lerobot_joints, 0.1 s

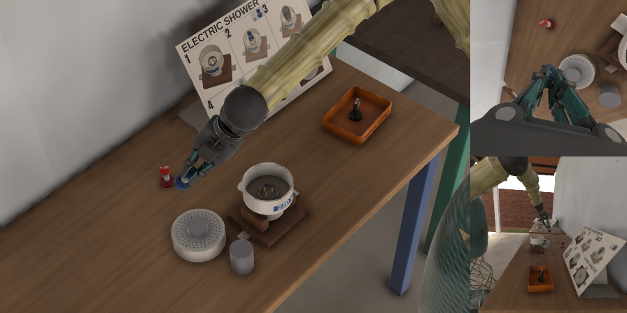R joints 121 13 71 108 -94 -54 -8, 678 228 209, 42 31 -85, -84 -23 -50, 11. Torso joints 545. Camera -161 826 1388, 51 -43 -75, -69 -72 -5
{"j1.pos": 120.5, "j2.pos": 12.6, "j3.pos": 71.2, "j4.pos": 108.3, "j5.pos": -93.7, "j6.pos": -53.6, "j7.pos": -7.6, "grip.pos": 10, "t1.pos": 544.8}

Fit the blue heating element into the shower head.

{"j1.pos": 121.4, "j2.pos": 15.8, "j3.pos": 71.8, "j4.pos": 111.3, "j5.pos": -85.2, "j6.pos": -59.0, "j7.pos": -6.8, "grip.pos": 0, "t1.pos": 546.3}
